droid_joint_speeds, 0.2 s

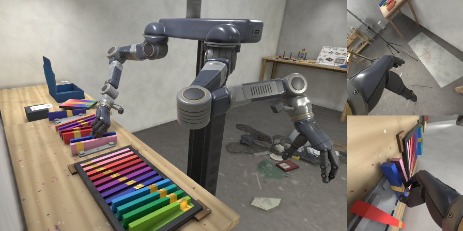R joints 72 75 -130 109 2 -6 -1, 451 -162 895, 73 0 -68, 0 100 0, 8, tips 15 30 124, 15 64 125, 6 44 74, -10 40 66, -22 39 60. L joints 32 73 92 121 -42 -84 -63, 90 570 999, 4 -4 -100, -4 -100 4, 96, tips 15 12 123, 21 -106 124, 4 -106 125, -13 -107 122, -28 -104 102. Torso joints 634. Base. Camera 730 743 1371, -59 -71 -38, -78 62 3

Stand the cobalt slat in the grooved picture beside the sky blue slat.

[0.00, 0.00, 0.00, 0.00, 0.00, 0.00, 0.00, 0.98, -0.005, 0.024, 0.000, 0.002, -0.015, 0.000, 0.000, 0.000, 0.000, 0.000, 0.000, 0.000, 0.000, 0.000, 0.000, 0.00, 0.00, 0.00, 0.00, 0.00, 0.00, 0.00, 0.00, 0.000, 0.000, 0.000, 0.000, 0.000, 0.000, 0.000, 0.000, 0.000, 0.000, 0.000, 0.000, 0.000, 0.000, 0.000, 0.000, 0.000, 0.000, 0.00]
